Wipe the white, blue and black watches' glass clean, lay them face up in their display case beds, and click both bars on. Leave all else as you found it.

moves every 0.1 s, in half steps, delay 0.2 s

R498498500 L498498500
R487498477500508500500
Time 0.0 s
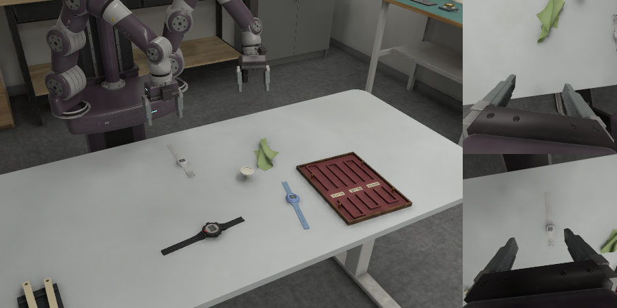C533 R452672564499600500586501551094e396581585 L527679632506590457402497480094e475579649

R469500440500520500500
R456500418500528500500
R450500413500530500500
R446498417500530500500
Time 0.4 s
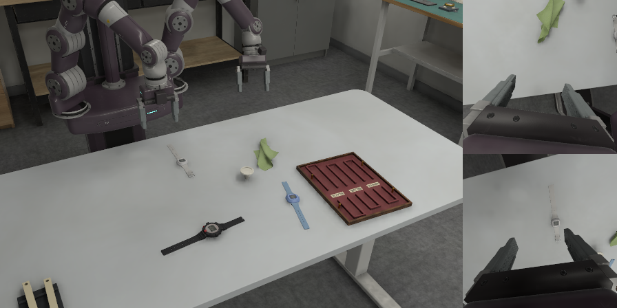C533 R448672555499600501591500542094e394581583 L527679632505590457402496480094e475579649

R444498421498530500500
R457498442498522500500
R479500475498510502500
hold
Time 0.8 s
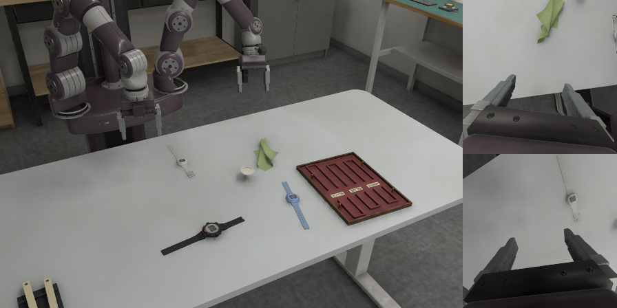C533 R437672538500600501598500521094e391581576 L527679632505590457402496480094e475579649

R498498500
hold
hold
hold
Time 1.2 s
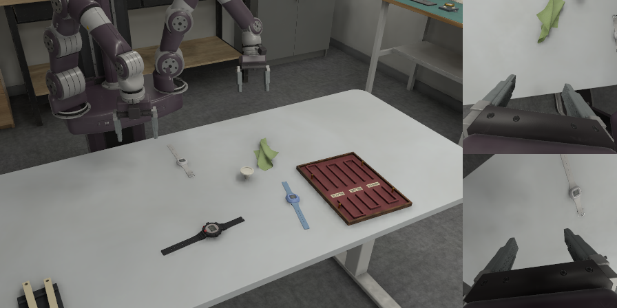C533 R436672536499600501598501518094e390581575 L527679632505590457402496480094e475579649

R496498500
hold
hold
R498498500
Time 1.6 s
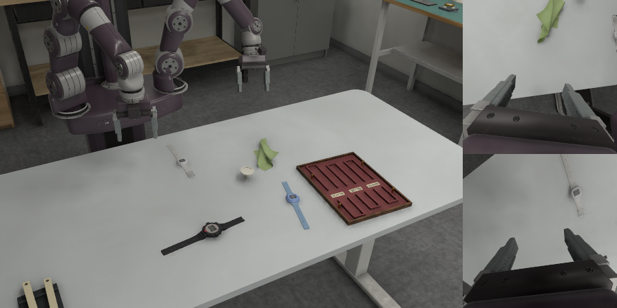C533 R436672536499600500598501518094e390581575 L527679632505590457402496480094e475579649

L498498502500502498500
L498502508504508496500
L497510516512518493500
L497516526521532487500
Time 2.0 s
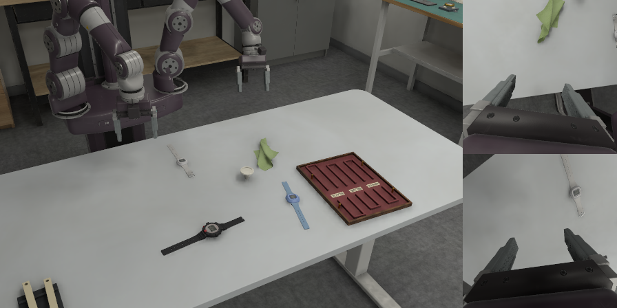C533 R436672536499600500598501518094e390581575 L527679633506590457402497481094e475579649

L500522538527548481500
L506524548533562478500
L513522555539574474500
L523518559545590472500
